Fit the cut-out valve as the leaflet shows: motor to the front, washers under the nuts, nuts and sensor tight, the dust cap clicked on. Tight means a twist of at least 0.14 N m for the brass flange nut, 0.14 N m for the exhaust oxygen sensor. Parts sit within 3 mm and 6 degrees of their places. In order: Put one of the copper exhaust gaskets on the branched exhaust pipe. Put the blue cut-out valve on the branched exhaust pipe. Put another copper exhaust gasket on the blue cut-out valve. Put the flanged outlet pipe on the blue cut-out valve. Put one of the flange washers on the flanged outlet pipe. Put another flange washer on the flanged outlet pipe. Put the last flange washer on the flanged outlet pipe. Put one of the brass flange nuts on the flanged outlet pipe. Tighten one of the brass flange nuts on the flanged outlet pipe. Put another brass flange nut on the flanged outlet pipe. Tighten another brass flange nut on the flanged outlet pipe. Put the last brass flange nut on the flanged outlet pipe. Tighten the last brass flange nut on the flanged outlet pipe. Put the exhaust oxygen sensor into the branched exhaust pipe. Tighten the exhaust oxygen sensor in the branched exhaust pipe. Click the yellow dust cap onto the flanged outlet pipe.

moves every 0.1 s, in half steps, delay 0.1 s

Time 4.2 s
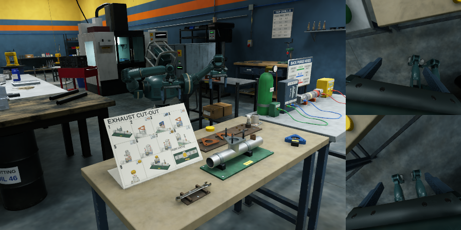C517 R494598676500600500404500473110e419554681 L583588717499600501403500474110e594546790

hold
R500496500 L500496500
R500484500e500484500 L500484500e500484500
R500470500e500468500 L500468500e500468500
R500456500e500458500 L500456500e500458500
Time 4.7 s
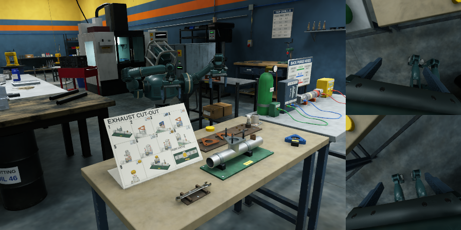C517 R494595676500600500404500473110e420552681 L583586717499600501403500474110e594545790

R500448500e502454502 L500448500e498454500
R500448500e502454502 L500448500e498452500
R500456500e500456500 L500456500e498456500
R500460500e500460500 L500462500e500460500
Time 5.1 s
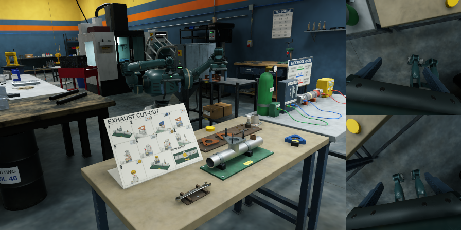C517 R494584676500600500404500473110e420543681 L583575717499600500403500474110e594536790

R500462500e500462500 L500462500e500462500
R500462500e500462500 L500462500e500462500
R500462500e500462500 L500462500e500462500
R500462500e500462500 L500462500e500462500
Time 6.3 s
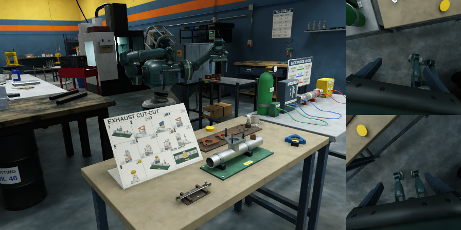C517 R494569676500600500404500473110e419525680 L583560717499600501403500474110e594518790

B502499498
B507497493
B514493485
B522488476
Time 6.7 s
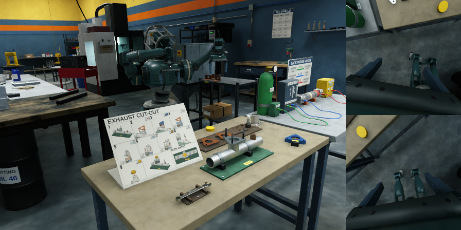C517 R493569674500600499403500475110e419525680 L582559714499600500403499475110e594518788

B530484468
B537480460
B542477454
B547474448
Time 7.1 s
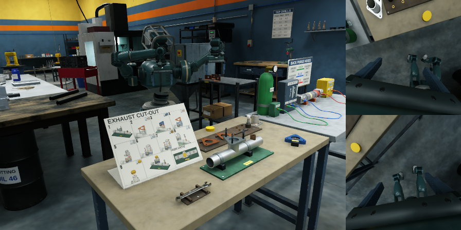C517 R478569657500600499401500485110e407525672 L571559687499600500401499485110e591518763

B552471443
B556468439
B558466436
B560465433
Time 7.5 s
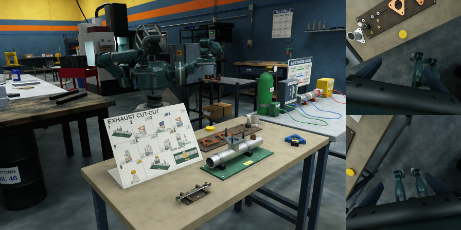C517 R450569633500600500400500502110e383525660 L547560646499600501400499503110e581518719

B561465432
B562465432
B561465433
B559466435
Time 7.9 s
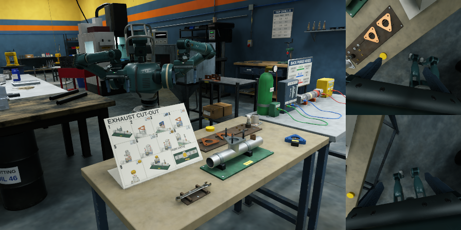C517 R417569613500600500402500520110e352525651 L515559609500600501402500520110e558518669

B556468438
B553470442
B548473446
B543476452
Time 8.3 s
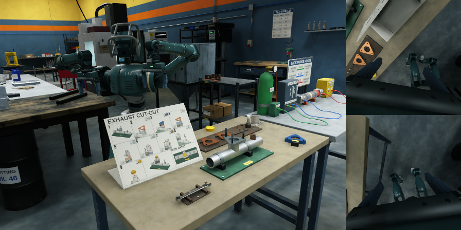C517 R375569598500600500408500540110e323525648 L470559574500600501408500540110e528517628

B538480459
B532483466
B524487473
B517491481
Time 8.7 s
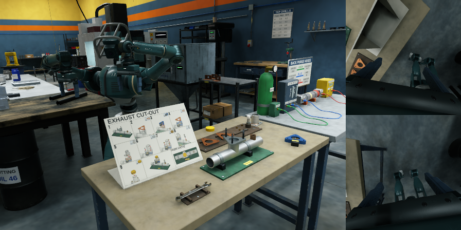C517 R350569593500600500414500550110e303525650 L441560558500600501414500551110e504517604

B509496490
B504498497
B503499502
B505498505
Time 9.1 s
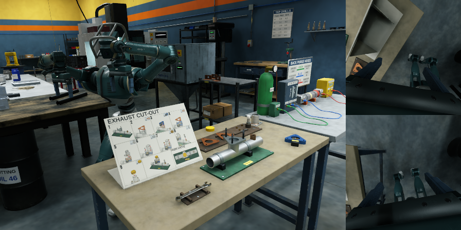C517 R345569593500600500415500553110e297525651 L435559555500600501415500553110e496517597

B509496507
B513493509
B516492512
B519491514
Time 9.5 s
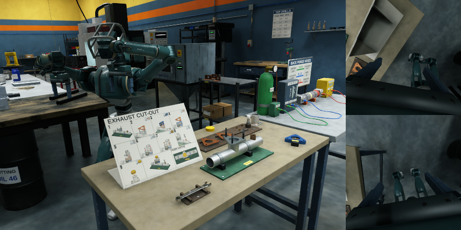C517 R343569589500600499414500550110e294525646 L434559554500600501414500551110e495518597

L500500500 B522490516
B525488519
B528486522
B531485524
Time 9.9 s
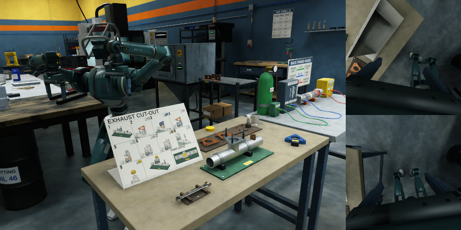C517 R339569580500600499411500546110e288525636 L431559550500600501411500546110e490518596

B534484526
B537483528
B540482530
B542481532
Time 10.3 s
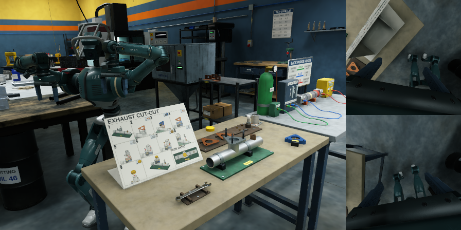C517 R333569566500600499408500539110e278525618 L428559543500600501408500539110e483518594

B545479534
B548478536
B550477537
B552477539
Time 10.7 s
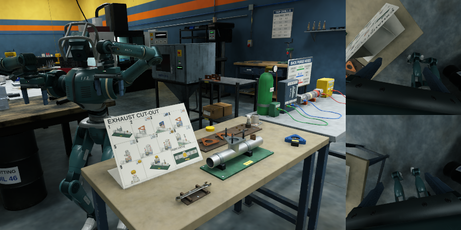C517 R327569547500600499404500529110e267525593 L424559534500600501404500529110e474518590

B554476541
B556475543
B558474544
B561473546
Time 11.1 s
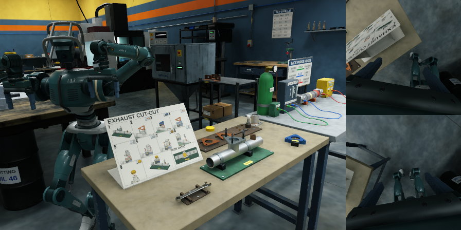C517 R323569523500600500401500517110e258525563 L421559523500600501401500517110e463518585

B562472547
B564472548
B565471549
B566471550
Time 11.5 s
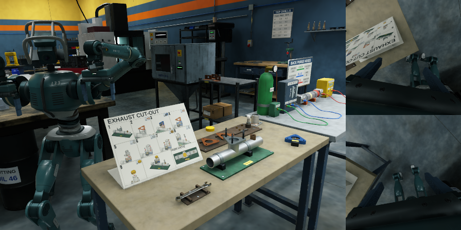C517 R322569496500600500400500503110e252525527 L419559509500600500400500503110e452518577

B567470551
B568470551
B569470552
B570470552
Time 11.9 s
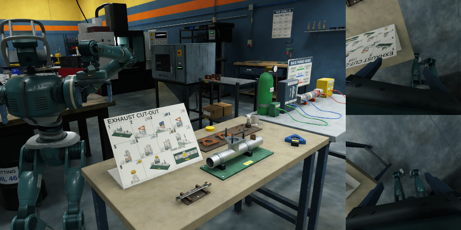C517 R325569467500600500401500487110e251525487 L419559495499600500401500488110e441518567

B571469553
B571469553
B571469554
B571469554
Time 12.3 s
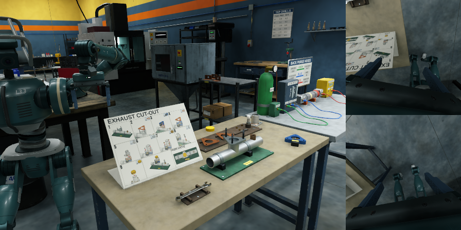C517 R333569438500600500404500472110e257525446 L421559480499600500404500472110e432518555

B571469554
B570469553
B570469552
B570469552
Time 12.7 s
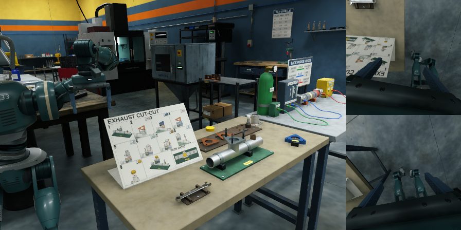C517 R346569410500600500410500457110e270525406 L426559466499600500410500457110e425518542

B569470552
B568471552
B567471551
B566471549
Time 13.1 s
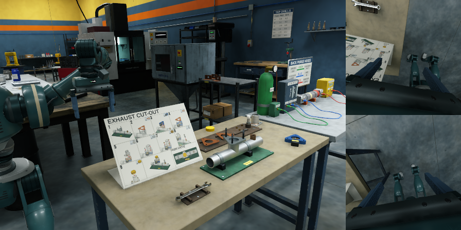C517 R360569388500600500417500445110e288525369 L432559454499600500416500445110e420518528

B564471548
B563472547
B561473547
B560473545
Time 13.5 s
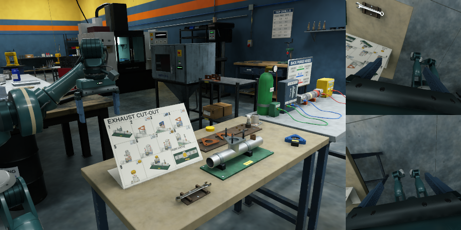C517 R381569365500600500427500432110e310525338 L441559442499600500426500432110e417518514

B558474544
B556475542
B553476540
B551477539
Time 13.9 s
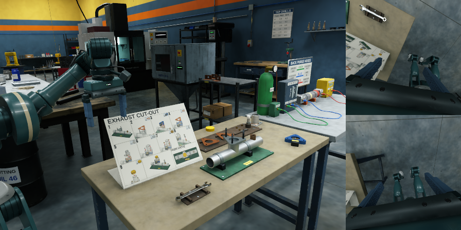C517 R400569349500600500436500423110e333525312 L449559433499600500436500423110e416518501

B549478537
B546479535
B544480533
B541481532
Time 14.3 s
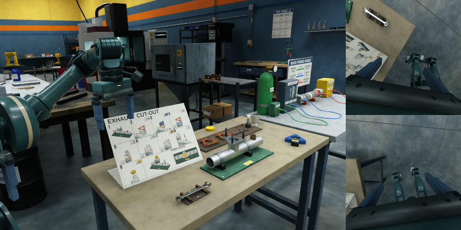C517 R417569337500600500445500416110e356525293 L457559426499600500445500417110e417518490

B539482530
B536483527
B533484525
B530486523
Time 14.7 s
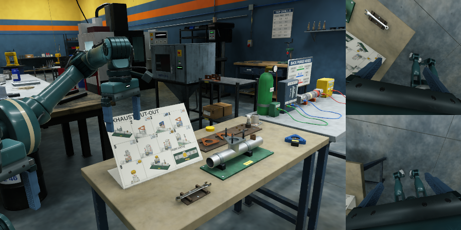C517 R432569330500600500452500412110e375525280 L464559422499600500452500412110e419518482

B527487521
B523489518
B520490515
B517492513
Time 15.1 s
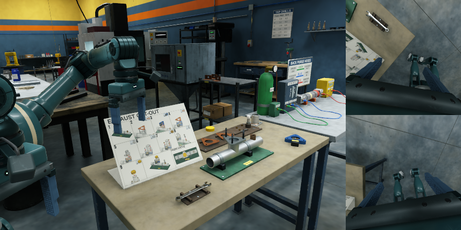C517 R442569325500600500458500409110e389525272 L469559419499600500457500410110e420518476

B515493511
B511494509
B508496506
B505498504
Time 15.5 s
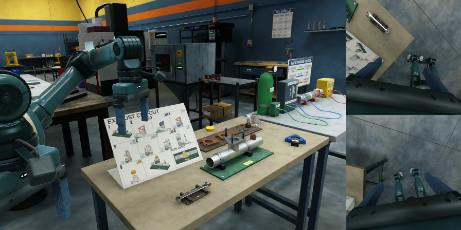C517 R448569323500600500461500408110e397525268 L472559418499600500460500408110e421518473

hold
hold
hold
hold
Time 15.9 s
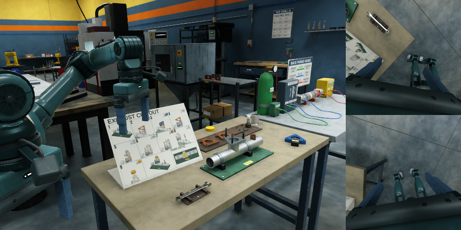C517 R449569323500600500461500408110e399525267 L472559418499600500461500408110e421518472

hold
hold
B502499502
B505497506
B509495509
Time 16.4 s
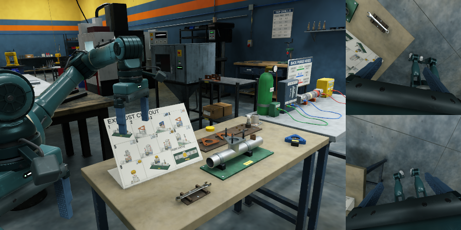C517 R449569323501600500461500408110e399525267 L472559418499600500461500408110e421518472

B513494513
B516492516
B520490520
B523489523
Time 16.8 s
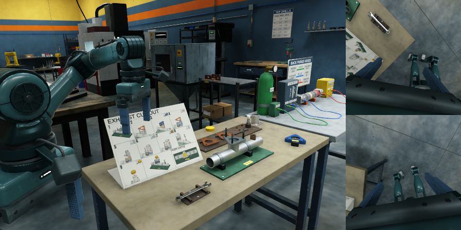C517 R455569322501600500465500406110e407525264 L474559418499600500465499406110e421518470

B526488526
B529486530
B532484533
B536483536
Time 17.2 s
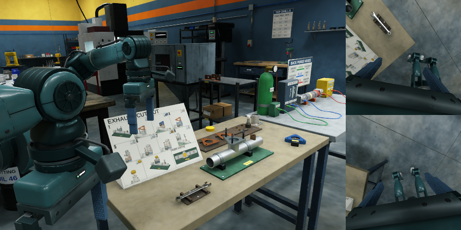C517 R467569321501600500473500404110e423525260 L478559418499600500473499404110e421518466

B539482539
B542480542
B544479544
B547478547
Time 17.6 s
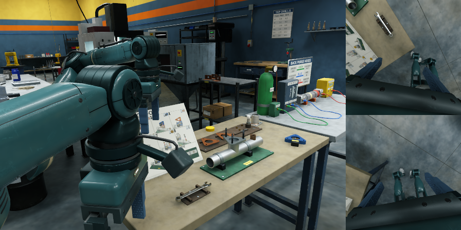C517 R482569321500600500483500401110e447525255 L483559418499600500483499402110e422518460

B550477550
B552476553
B554476555
B557475557
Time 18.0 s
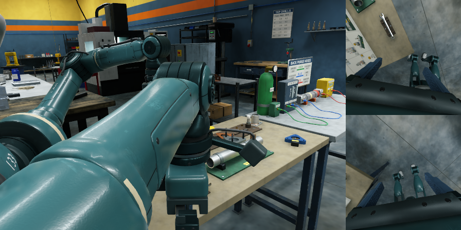C517 R504569323500600500498500400110e479525253 L491559420499600500497500400110e423518452

B559473559
B561472561
B563472562
B564472564
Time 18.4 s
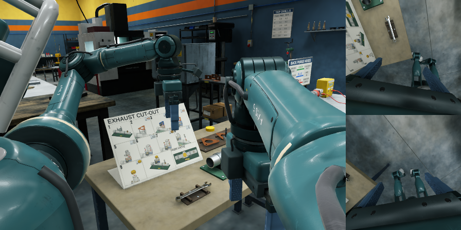C517 R532569332500600500518500402110e516525257 L500559424500600499517500402110e427518443

B565471565
B567470567
B568470568
B569470569
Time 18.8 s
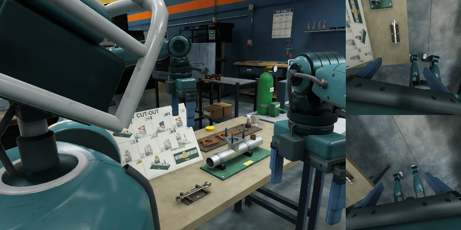C517 R558569345500600500537500407110e557525269 L508559429500600499536500407110e433518434

B569470569
B570469569
B570469570
B571469571
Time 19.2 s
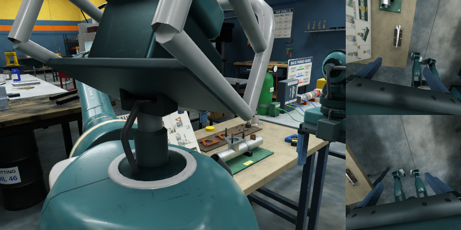C517 R581569365500600500555500417110e596525290 L515559437500600499555499416110e441518426

B571469571
B570469570
B570469569
B569470569
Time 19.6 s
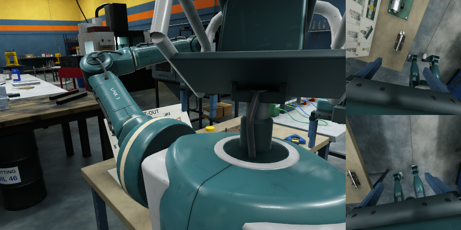C517 R600569390500600500572500430110e631525319 L521559446500600499571500430110e450518419

B569470569
B568470568
B567470566
B565471565
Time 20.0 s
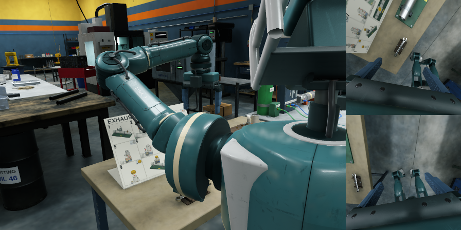C517 R614569417500600500584500446110e658525354 L524559456500600499584499446110e461518415

B564472564
B562472562
B560473560
B558474559
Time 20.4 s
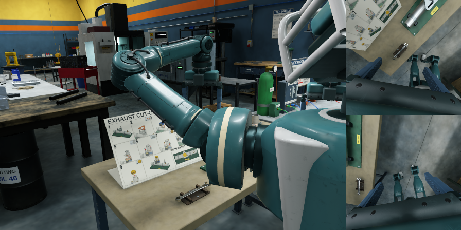C517 R621569444500600500593500463110e676525391 L526559465500600499593499463110e471518413

B557475557
B554475555
B552476552
B549477549
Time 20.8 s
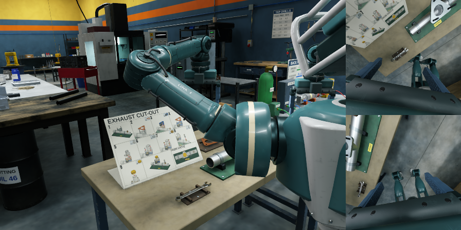C517 R623569469500600500598500479110e686525427 L525559473500600499598499479110e480518413

B547478547
B544479544
B541481541
B538482538
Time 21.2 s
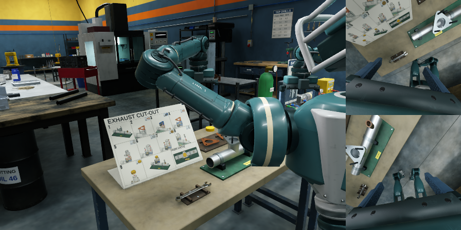C517 R621569489500600500600500493110e690525457 L524559480500600499600500492110e488518415

B535483536
B532485533
B529486529
B525488526
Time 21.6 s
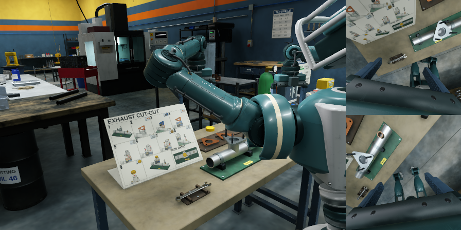C517 R618569504500600500600500504110e690525480 L522559485500600499600500503110e494518416

B522489523
B519491519
B515492515
B512494512
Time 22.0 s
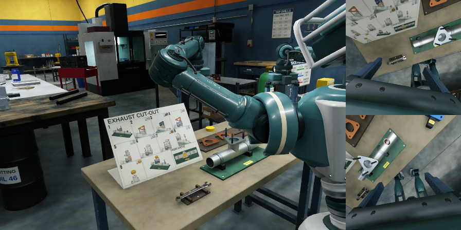C517 R616569512500600500600500509110e688525495 L521559488501600499600500509110e497518418

B508496509
B505497505
hold
hold
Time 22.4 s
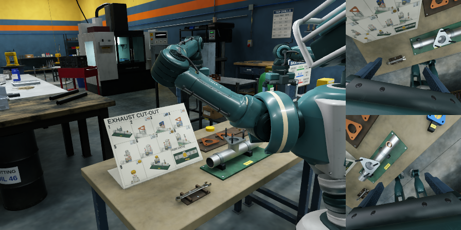C517 R614569516500600500599500512110e688525501 L521559489501600499599499512110e499518418

hold
hold
hold
hold
B501499504
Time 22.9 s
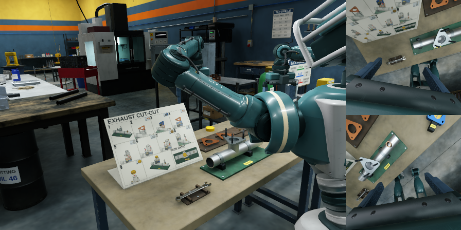C517 R614569516500600500599500512110e688525501 L521559489500600499599500512110e499518418

B503496512
B507492524
B510488535
B513484546
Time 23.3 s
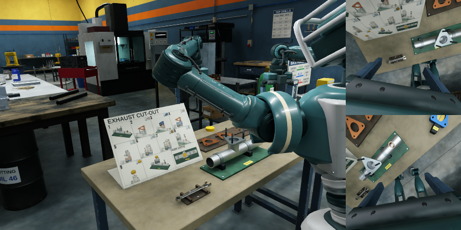C517 R612569517500600500599500516110e686525505 L519559487501600500599500515110e500518415

B516481555
B519479563
B521478569
B522476574
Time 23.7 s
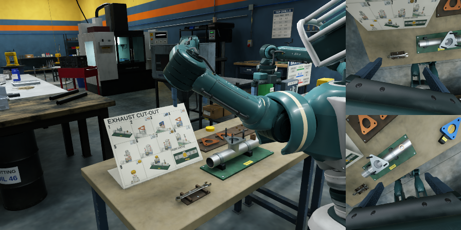C517 R601569523500600500594500533110e677525521 L515559476501600500594500533110e508518404

B523475577
B524474579
B524474579
B523475577
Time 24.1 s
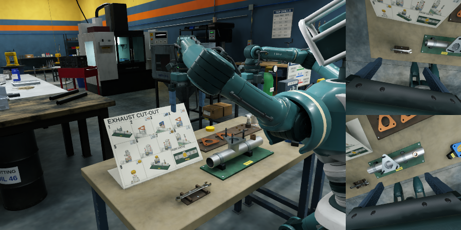C517 R585569526500600500584500554110e660525542 L513559461501600500584499554110e522518389

B522476574
B521478569
B519480562
B516482554
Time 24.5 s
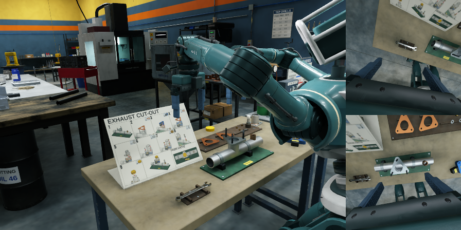C517 R572569526500600500572500569110e639525558 L513559448501600500572499569110e538518379

B512485545
B509489534
B507493523
B504496512
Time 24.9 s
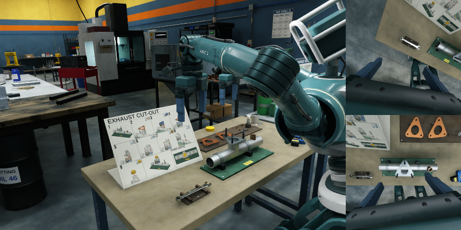C517 R561569525500600500561500579110e625525566 L515559439501600500561499579110e549518374

hold
hold
hold
hold
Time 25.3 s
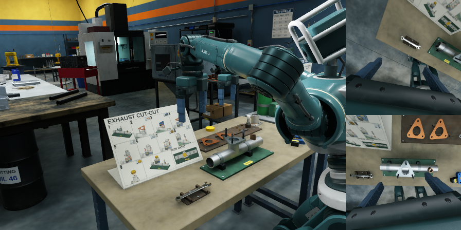C517 R561569524499600500560500580110e622525567 L515559438501600500561500580110e551518373

hold
hold
R496496514500512500500
R491496530500526500500
R484510555500542500500
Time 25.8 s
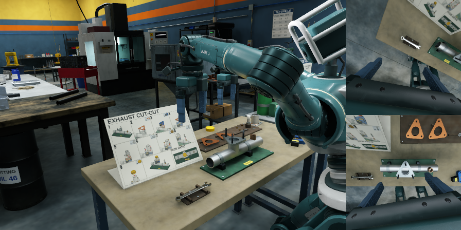C517 R560568526499600500565500576110e622525567 L515559438501600500560500580110e551518373

R476530573500554500500
R474546581500564500500
R475554583500568500500
R476560579500568500500
